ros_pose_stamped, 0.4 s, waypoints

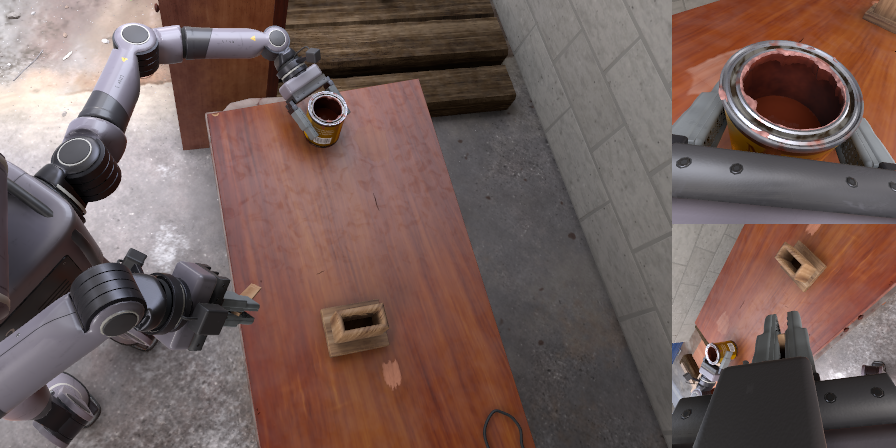R 438 168 1306, 49 48 -73, 17 -87 -46, 8. L 302 688 987, 91 -23 -35, -24 -97 0, 90. Camera 528 21 2050, -7 40 -91, 83 53 17
right_pose: {position: {x: 0.4384, y: 0.1681, z: 1.3057}, orientation: {x: -0.930, y: -0.019, z: -0.267, w: 0.253}}
right_gripper: {position: 0.0084}
left_pose: {position: {x: 0.3015, y: 0.6880, z: 0.9871}, orientation: {x: 0.814, y: -0.100, z: 0.568, w: 0.072}}
left_gripper: {position: 0.0899}

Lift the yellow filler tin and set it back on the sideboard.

right_pose: {position: {x: 0.4386, y: 0.1682, z: 1.3056}, orientation: {x: -0.930, y: -0.019, z: -0.267, w: 0.254}}
right_gripper: {position: 0.0000}
left_pose: {position: {x: 0.3016, y: 0.6872, z: 1.0232}, orientation: {x: 0.815, y: -0.100, z: 0.567, w: 0.071}}
left_gripper: {position: 0.0799}
